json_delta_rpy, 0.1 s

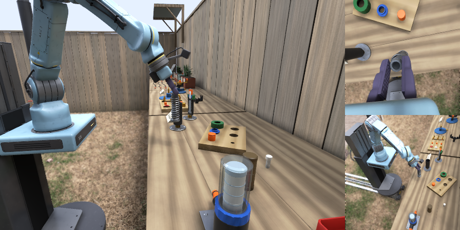R 589 -233 211, 52 0 -85, 0 -100 0, 20. Camera 508 -841 304, 11 95 -28, 99 -12 -1

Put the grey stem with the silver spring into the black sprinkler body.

{"arm": {"position": {"x": 2.2, "y": 23.3, "z": 7.0}, "rotation": {"roll": -0.1, "pitch": 0.0, "yaw": 2.2}, "grip": 0.14}}
